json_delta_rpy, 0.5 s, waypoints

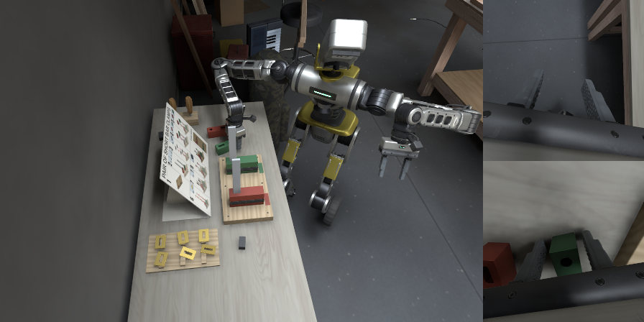R 311 -309 23, 0 -1 -100, 51 86 0, 54. L 386 357 265, 40 14 -91, 34 -94 0, 57. Base. Camera 1248 288 1102, -58 -35 -74, -51 86 -1

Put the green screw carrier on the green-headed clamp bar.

{"right": {"position": {"x": 0.9, "y": 0.7, "z": 1.1}}, "base": {"forward": 0.2, "left": 0.1, "turn_left": 0.0}}
